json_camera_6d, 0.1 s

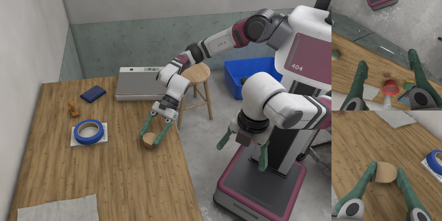R -54 93 928, -49 87 -7, -80 -42 42, 48. L 196 113 681, 0 72 70, 82 40 -41, 100. Camera 756, 0 -72 -70
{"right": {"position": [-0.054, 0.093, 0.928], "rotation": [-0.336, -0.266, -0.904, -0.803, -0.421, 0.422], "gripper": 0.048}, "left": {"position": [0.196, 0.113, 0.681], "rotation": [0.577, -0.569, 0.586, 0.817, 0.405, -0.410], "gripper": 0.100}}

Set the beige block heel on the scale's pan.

{"right": {"position": [-0.057, 0.062, 0.917], "rotation": [-0.386, -0.288, -0.876, -0.742, -0.467, 0.481], "gripper": 0.033}, "left": {"position": [0.196, 0.113, 0.681], "rotation": [0.577, -0.569, 0.586, 0.817, 0.405, -0.410], "gripper": 0.100}}
